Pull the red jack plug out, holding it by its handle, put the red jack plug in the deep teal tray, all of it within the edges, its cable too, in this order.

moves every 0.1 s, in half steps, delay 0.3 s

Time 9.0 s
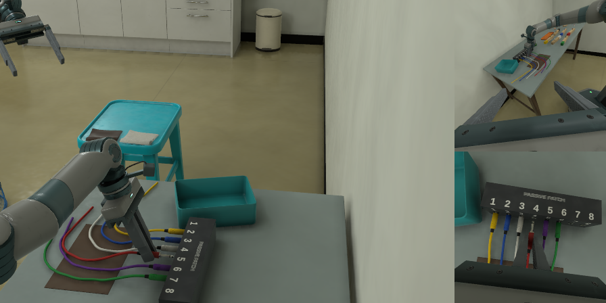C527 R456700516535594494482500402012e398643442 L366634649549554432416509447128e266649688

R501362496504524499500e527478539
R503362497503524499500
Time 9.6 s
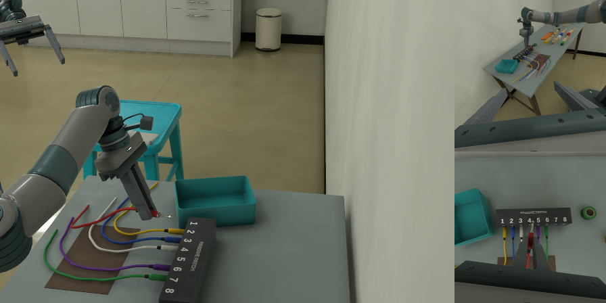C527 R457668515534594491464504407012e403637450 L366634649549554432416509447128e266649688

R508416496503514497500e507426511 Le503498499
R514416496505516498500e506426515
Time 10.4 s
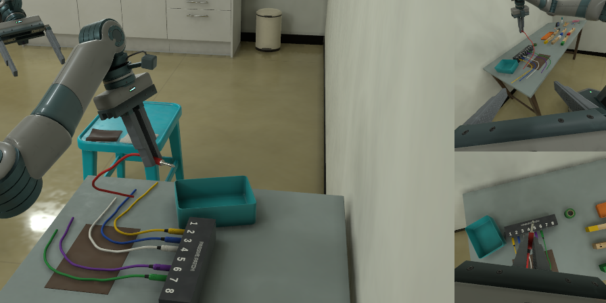C527 R463638514533594487444509418012e406612456 L366634649549554432416509447128e266649688

R544482490508544494500e511474536
R546490490508544496500e507468534
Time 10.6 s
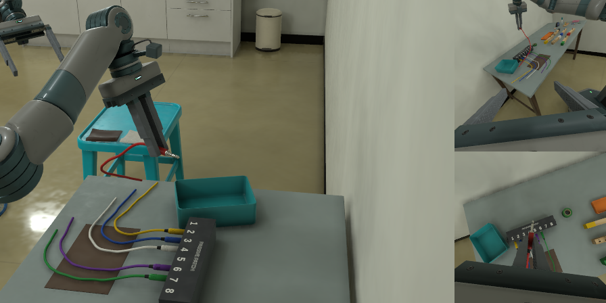C527 R466633513532594486435511425012e406608458 L366634650549554432416509447128e266649688

R548496489508542496500e507468534
R546498488508538496500e507474534
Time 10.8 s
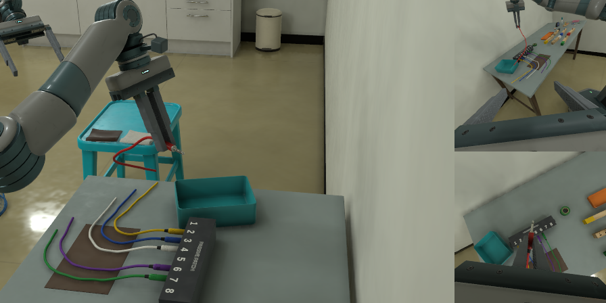C527 R470631512531594484425513435012e407606461 L366634649549554432416509447128e266649688

R539502490506530496500e505484527
R527502495504522495500
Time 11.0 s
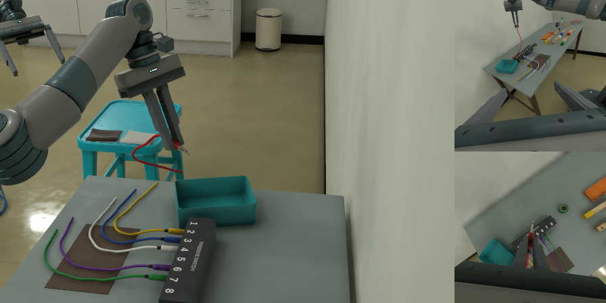C527 R475631511529594482417515446012e408603463 L366634649549554432416509447128e266649688

R514500496
hold
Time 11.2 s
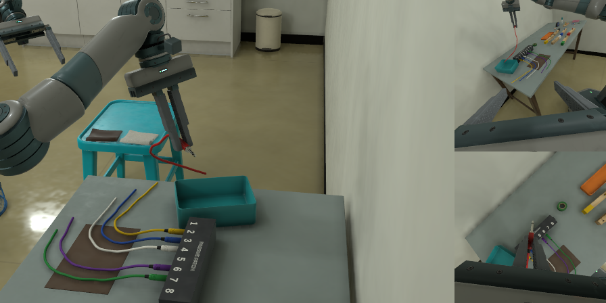C527 R479631511527594481412517456012e408601466 L366634650549554432416509447128e266649688

hold
hold
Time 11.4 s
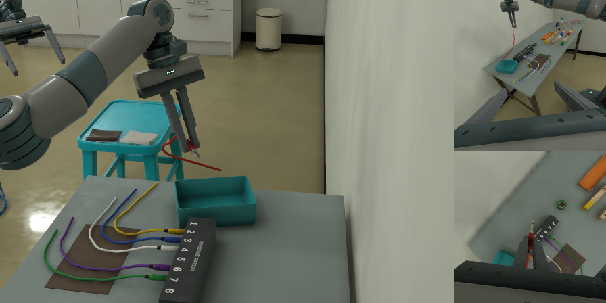C527 R481631510527594480410518461012e408601466 L366634650549554432416509447128e266649688

hold
hold
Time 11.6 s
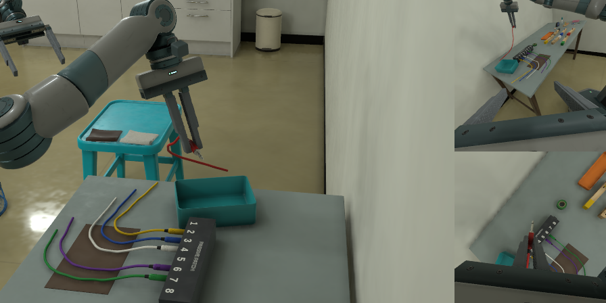C527 R482631510528594480409519462012e408601467 L366634649549554432416509447128e266649688

hold
hold
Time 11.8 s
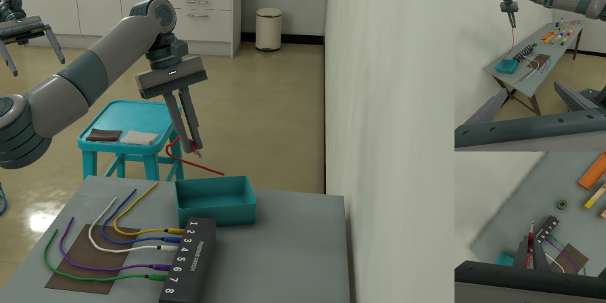C527 R482631510528594480409519462012e408601467 L366634649549554432416509447128e266649688

hold
hold
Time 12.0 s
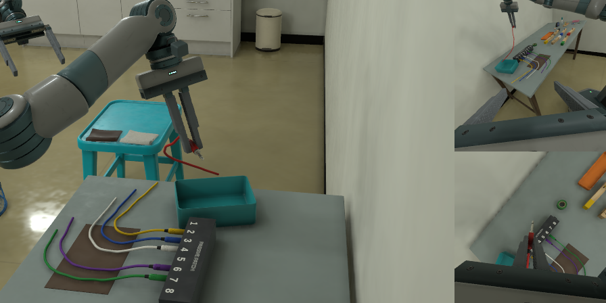C527 R482631510528594480409519462012e408601467 L366634650549554432416509447128e266649688

hold
hold
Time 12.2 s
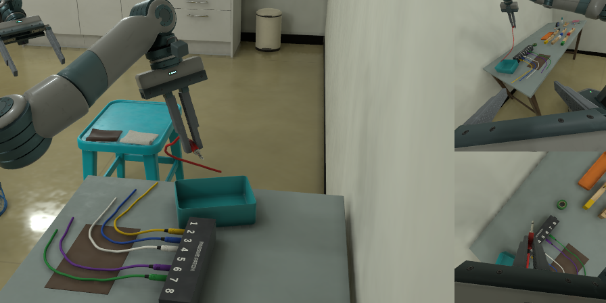C527 R482631510528594480409519462012e408601467 L366634650549554432416509447128e266649688

hold
hold
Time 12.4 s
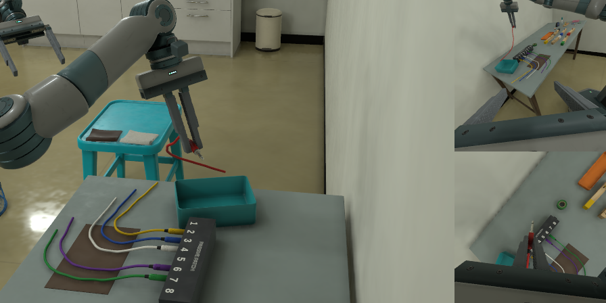C527 R482631510528594480409519462012e408601467 L366634649549554432416509447128e266649688

hold
hold
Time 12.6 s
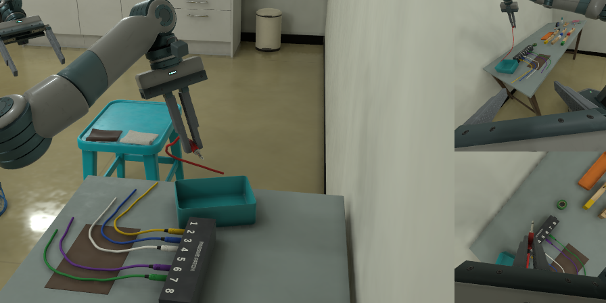C527 R482631510528594480409519462012e408601467 L366634649549554432416509447128e266649688

hold
hold
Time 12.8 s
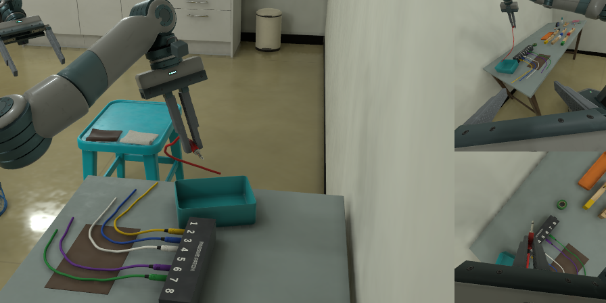C527 R482631510528594480409519462012e408601467 L366634649549554432416509447128e266649688

hold
hold
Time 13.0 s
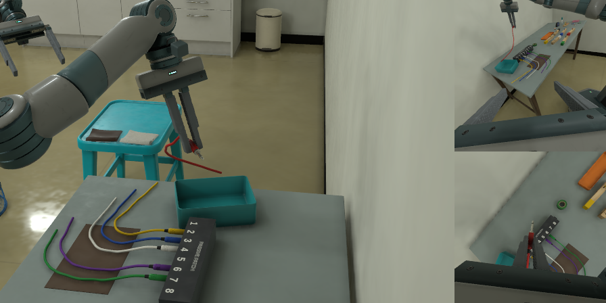C527 R482631510528594480409519462012e408601467 L366634649549554432416509447128e266649688

R502518505
R509542510
R516566514
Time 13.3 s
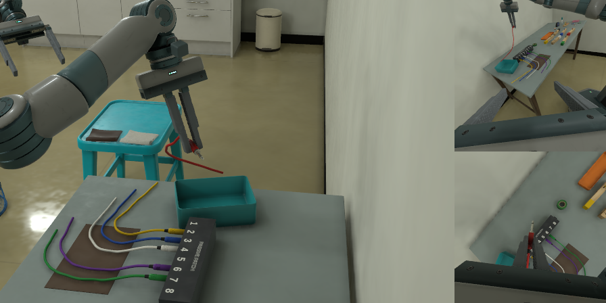C527 R482631510528594480409519462012e408601467 L366634649549554432416509447128e266649688

R523576514
R537574517
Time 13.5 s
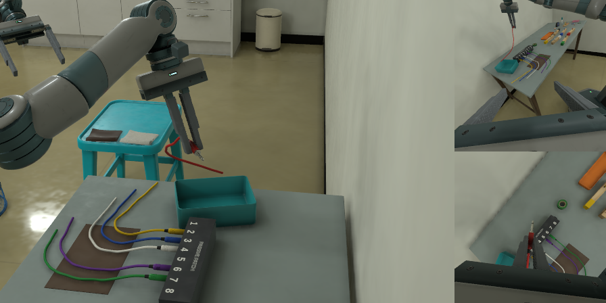C527 R483634511528594480409519462012e409602467 L366634649549554432416509447128e266649688

R551564517
R565550520
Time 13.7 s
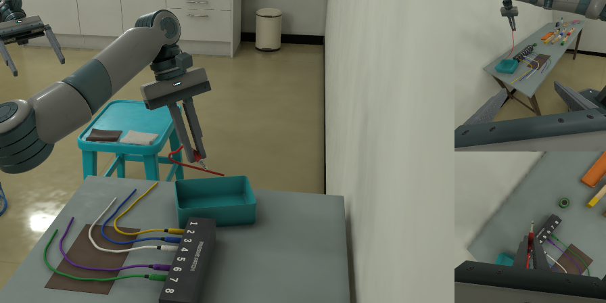C527 R485641512528594480409518462012e409605468 L366634650549554432416509447128e266649688

R576540520
R576532524501498498500
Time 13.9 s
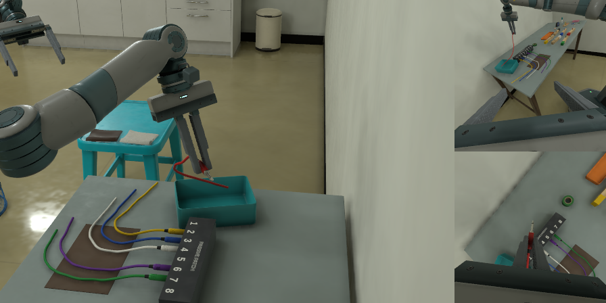C527 R489647513527594480409518462012e411607471 L366634649549554432416509447128e266649688

R569528532499494497500
R550526551497480497500
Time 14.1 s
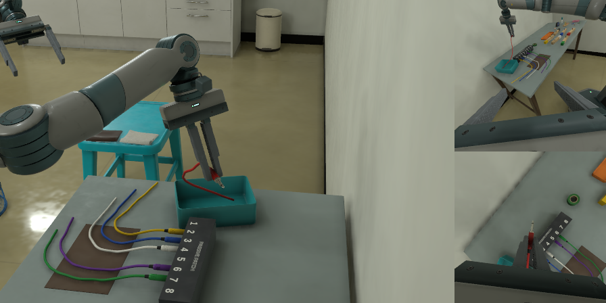C527 R496652515527594480409518462012e412607477 L366634649549554432416509447128e266649688

R532524568495468496500
R516522582494458494500
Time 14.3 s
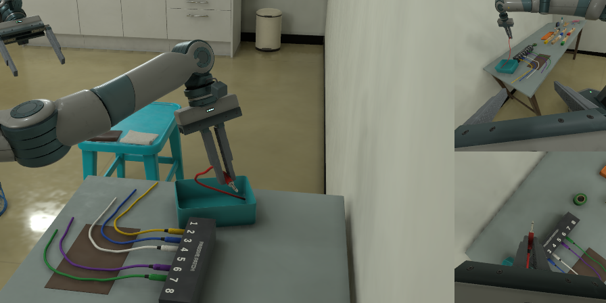C527 R502655518527594480409518462012e414608485 L366634650549554432416509447128e266649688

R510520588493456496500
R509522592493454496500
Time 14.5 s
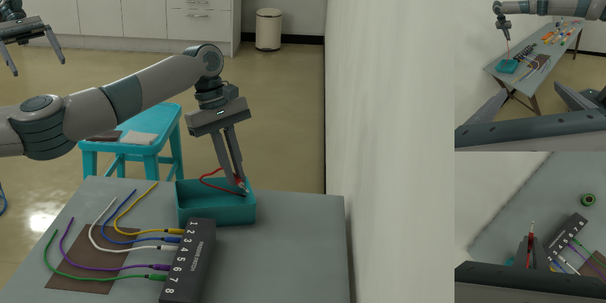C527 R506657523529594481413518454012e415609490 L366634650549554432416509447128e266649688

R508522594495454496500
R509526592493454496500
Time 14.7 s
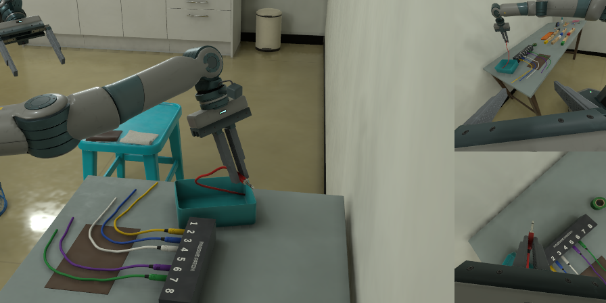C527 R507659530533593483420518442012e415610493 L366634649549554432416509447128e266649688

R509528585492456497500
R511526567492456497500
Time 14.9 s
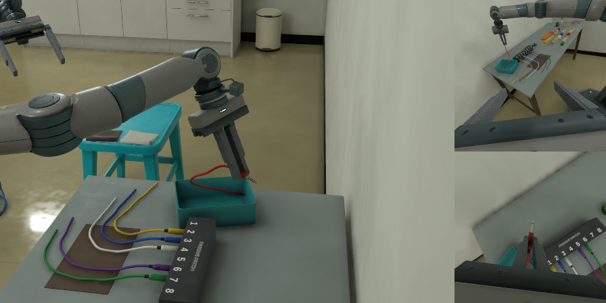C527 R508662539536592486429517432012e416611498 L366634650549554432416509447128e266649688

R510526546493454496500
R511526529493454496500
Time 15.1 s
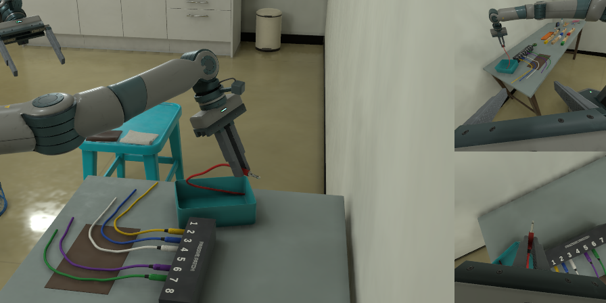C527 R509664546538592489439516422012e416612502 L366634650549554432416509447128e266649688

R511528518493454496500
R511530517495456496500
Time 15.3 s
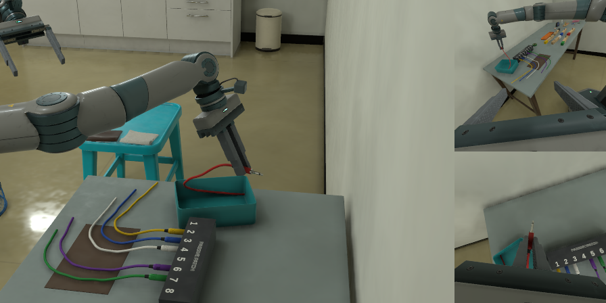C527 R510667551540591492450514414012e416614504 L366634650549554432416509447128e266649688

R511530517493456496500
R511528518493456496500
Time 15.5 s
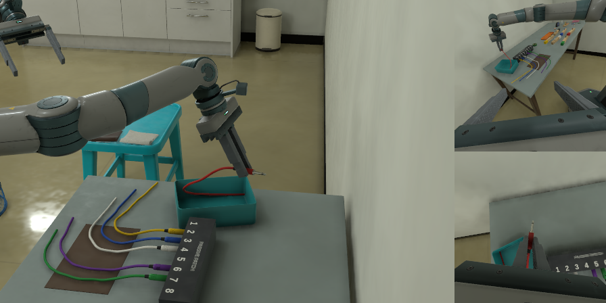C527 R512669553542591495463513408012e416615503 L366634649549554432416509447128e266649688

R506528519493454496500
R500528519492454497500
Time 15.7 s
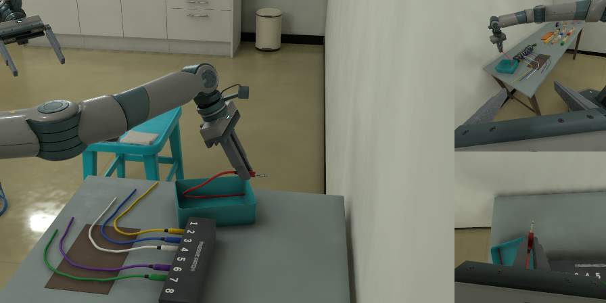C527 R513673555543590499476511404012e416617502 L366634649549554432416509447128e266649688

R494526519492454497500
R488524523491456497500
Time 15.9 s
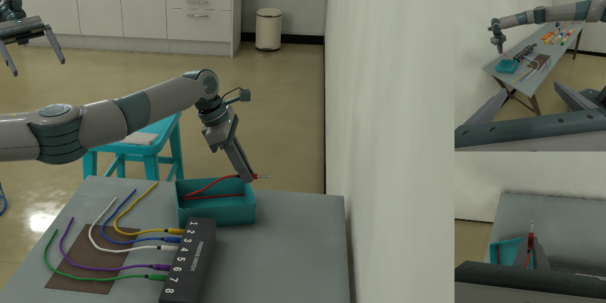C527 R514675556544590503489509401012e417619501 L366634650549554432416509447128e266649688

R483524526491456497500
R478522528491456497500
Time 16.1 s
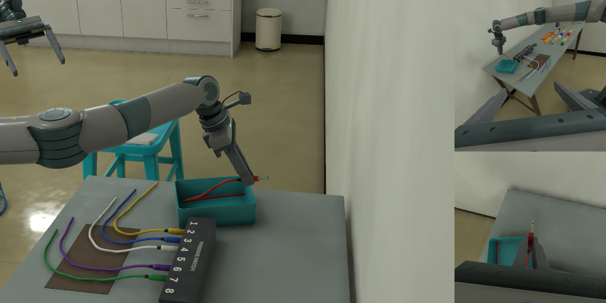C527 R514678558544589507503506400012e417620500 L366634650549554432416509447128e266649688

R476522526491456497500e498510493
R475522525491454497500e498508493
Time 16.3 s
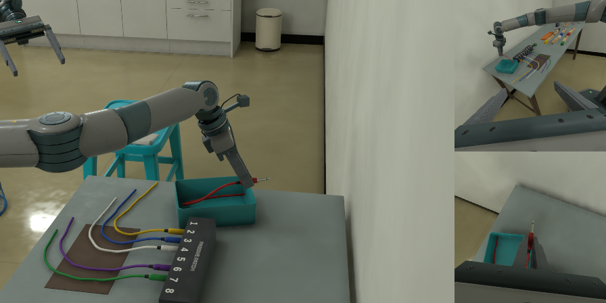C527 R513680560544589510516503401012e417622499 L366634649549554432416509447128e266649688

R475522525492454497500
R474522527492454497500
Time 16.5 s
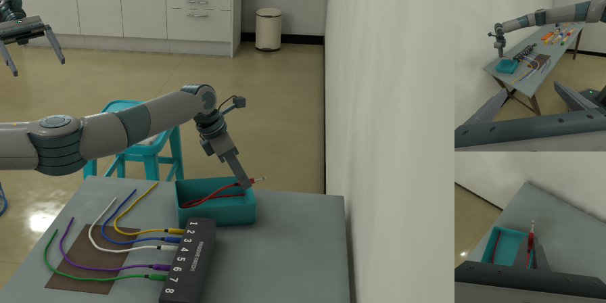C527 R511683562543589513529500404012e417623498 L366634650549554432416509447128e266649688

R474522527491456497500
R474522527491456497500
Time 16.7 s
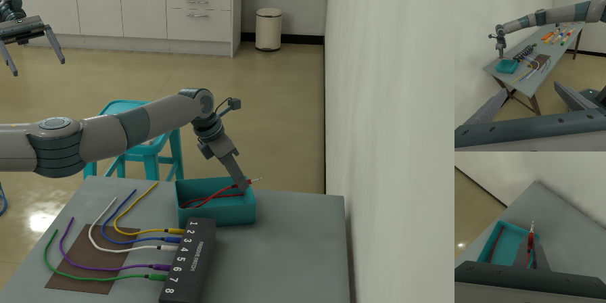C527 R509685565542589517542497409012e417623496 L366634649549554432416509447128e266649688

R472522526491456497500
R472524526491456497500
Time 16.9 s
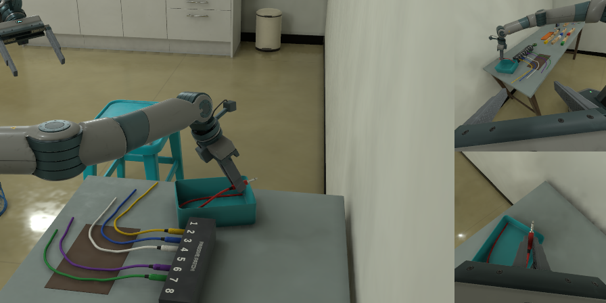C527 R507687567541589520554494416012e417624496 L366634650549554432416509447128e266649688

R473524524491454497500
R477522524491454497500
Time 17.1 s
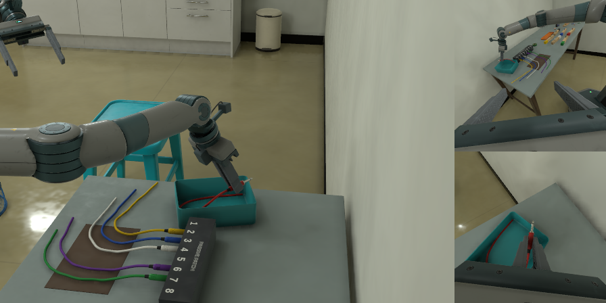C527 R505689569539589523565491424012e417625495 L366634650549554432416509447128e266649688

R481522523490456499500
R491526520488462498500
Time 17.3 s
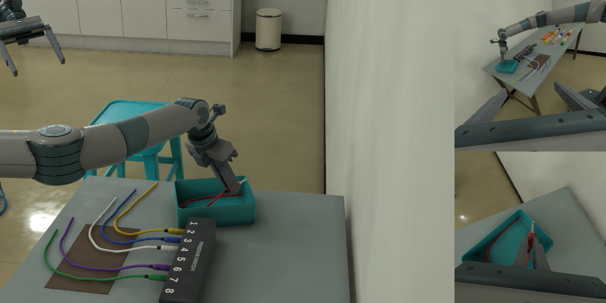C527 R503692571536590525574488434012e417627495 L366634650549554432416509447128e266649688

R499534516485466499500
R504536512486476497500
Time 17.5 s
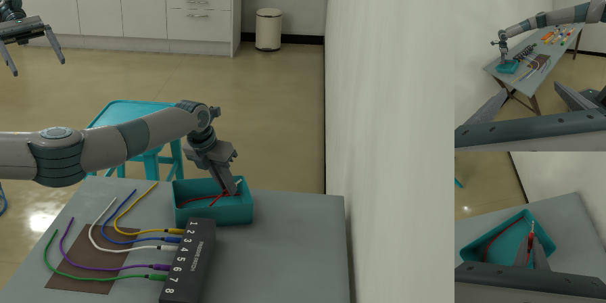C527 R502694573534590527582486445012e417628497 L366634649549554432416509447128e266649688

R506538506488486498500
R504536501
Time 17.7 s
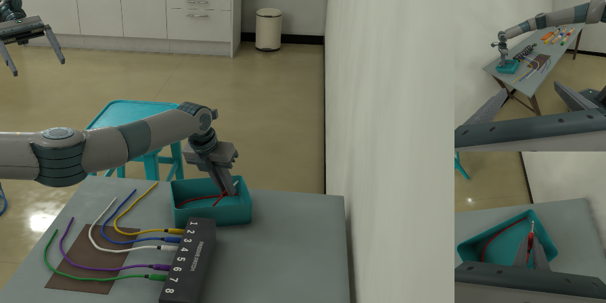C527 R502697575531591527588484455012e417629500 L366634649549554432416509447128e266649688

R500534500
R497522497
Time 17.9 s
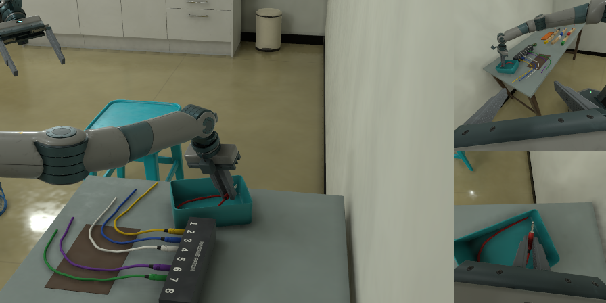C527 R503700576530592525590482460012e416631504 L366634650549554432416509447128e266649688

R496510499
hold
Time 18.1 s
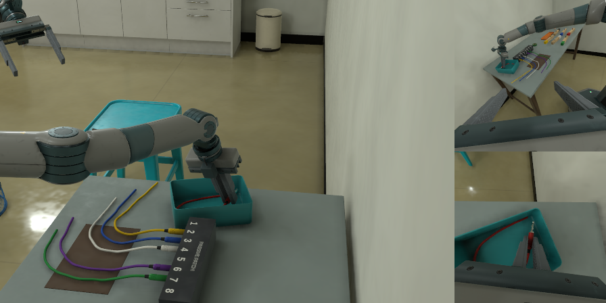C527 R503704576530592524590481461012e416632506 L366634650549554432416509447128e266649688

hold
hold
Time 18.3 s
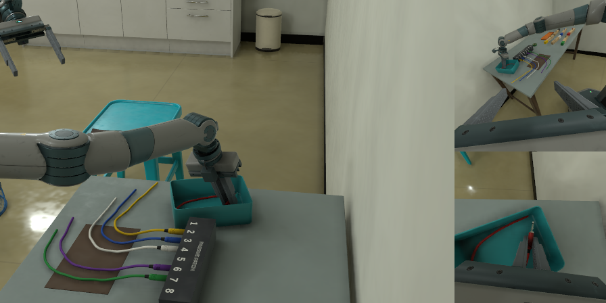C527 R503705576530592524590481461012e416633506 L366634650549554432416509447128e266649688

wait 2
R497494497
hold
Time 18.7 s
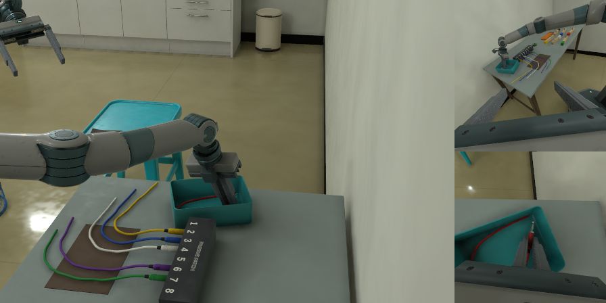C527 R503705576530592524590481461012e416633506 L366634650549554432416509447128e266649688

hold
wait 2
R496498501500500500513
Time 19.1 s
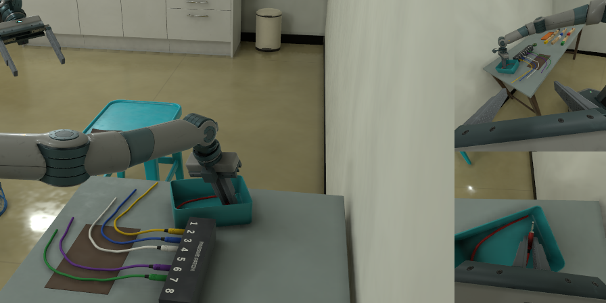C527 R503705576530592524590481461012e416633506 L366634650549554432416509447128e266649688

hold
hold
R496496499
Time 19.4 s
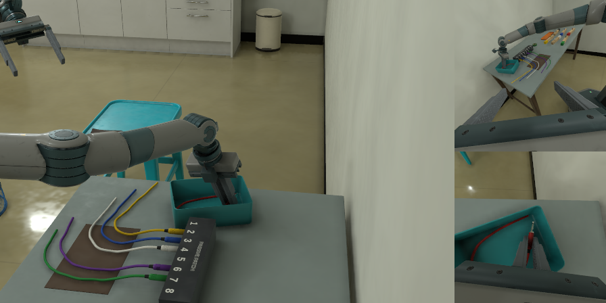C527 R503705576530592524590481461012e416633506 L366634650549554432416509447128e266649688

R496492499
R496472499
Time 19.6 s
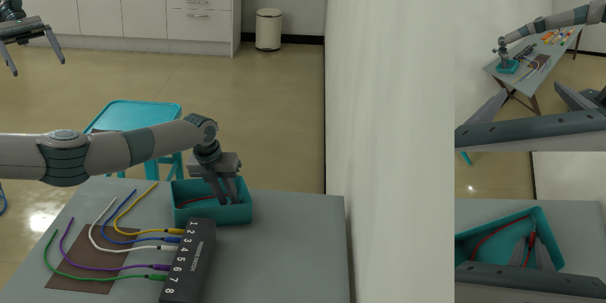C527 R503705576530592524590481461025e416633506 L366634650549554432416509447128e266649688

R496450499
R496424499
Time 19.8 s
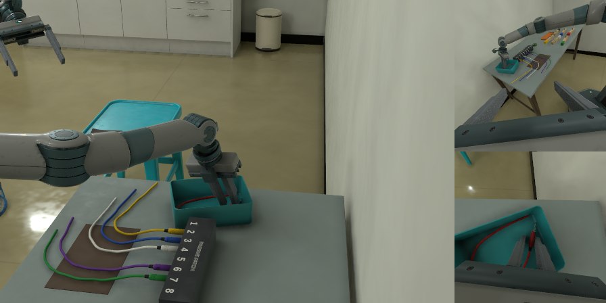C527 R503705576530592524590481461025e416633506 L366634650549554432416509447128e266649688

R494406498500500500517
R489392494
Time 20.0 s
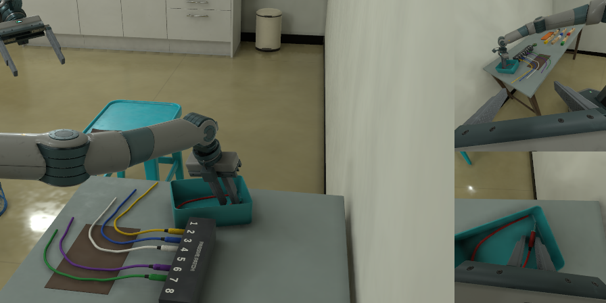C527 R503703576530592524590481461025e416631505 L366634650549554432416509447128e266649688

R484386490500500500521
R479386487
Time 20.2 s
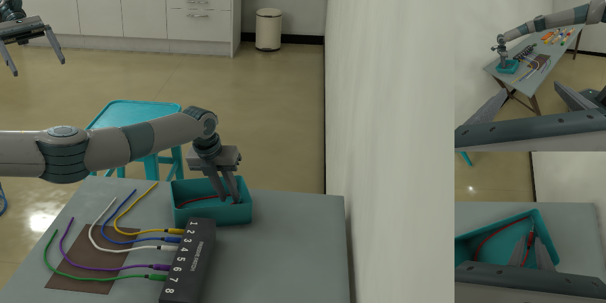C527 R503697576530592524590481461027e417628504 L366634650549554432416509447128e266649688

R478392484500500500509
R480412485
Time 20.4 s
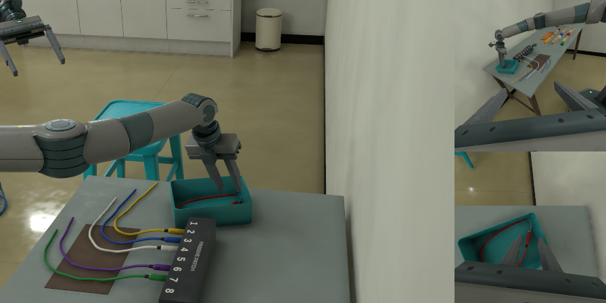C527 R502688575530592524590481461057e417623502 L366634650549554432416509447128e266649688

R484436490
R491464495
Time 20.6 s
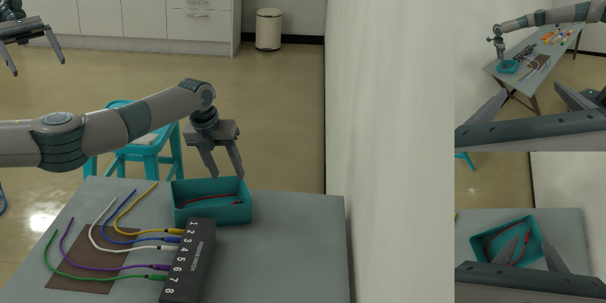C527 R501678574530592524590481461070e417619500 L366634650549554432416509447128e266649688

R494482498
hold
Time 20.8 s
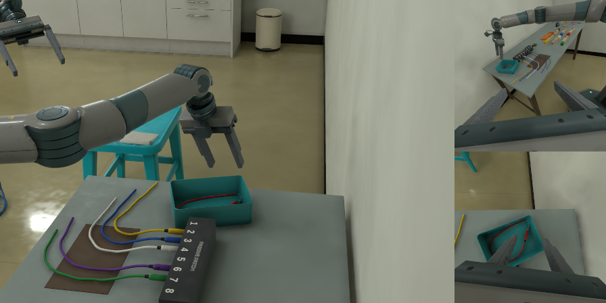C527 R499670573530592524590481461070e416616498 L366634649549554432416509447128e266649688

hold
hold
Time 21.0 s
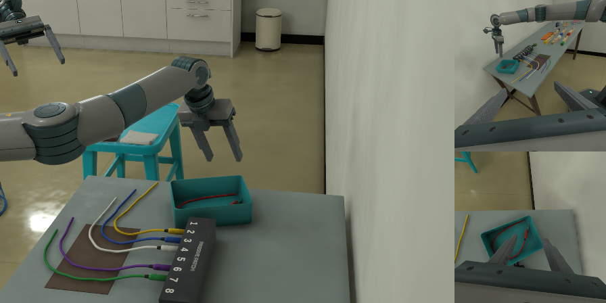C527 R499668572530592524590481461070e416615498 L366634650549554432416509447128e266649688

hold
hold
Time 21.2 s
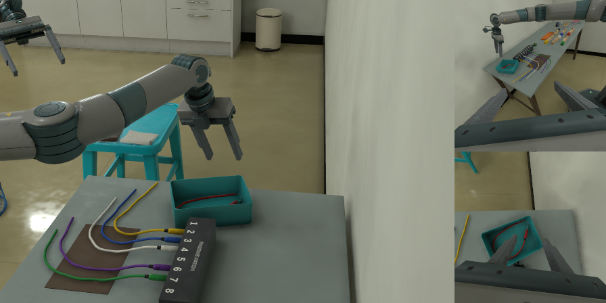C527 R499667572530592524590481461070e416615498 L366634650549554432416509447128e266649688

hold
hold
